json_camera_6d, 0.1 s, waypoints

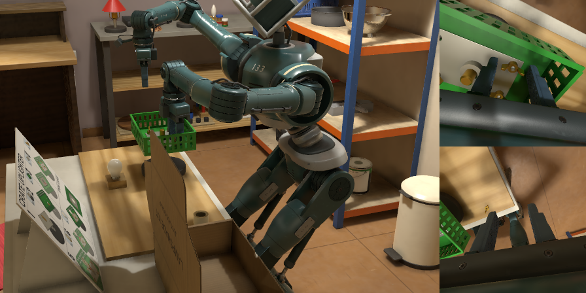R -258 -224 1920, -1 92 39, -15 -39 91, 44. L -132 -24 1684, 0 92 40, 48 35 -81, 44. Base. Camera 1522, 0 -92 -39
{"right": {"position": [-0.258, -0.224, 1.920], "rotation": [-0.989, 0.053, -0.138, -0.147, -0.389, 0.909], "gripper": 0.044}, "left": {"position": [-0.132, -0.024, 1.684], "rotation": [0.878, -0.190, 0.438, 0.478, 0.351, -0.805], "gripper": 0.044}, "base": [0.000, 0.000, 0.000]}

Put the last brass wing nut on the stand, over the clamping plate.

{"right": {"position": [-0.254, -0.222, 1.917], "rotation": [-0.955, 0.126, -0.269, -0.297, -0.379, 0.876], "gripper": 0.044}, "left": {"position": [-0.132, -0.043, 1.676], "rotation": [0.871, -0.198, 0.450, 0.492, 0.350, -0.797], "gripper": 0.044}, "base": [0.000, 0.000, -0.001]}
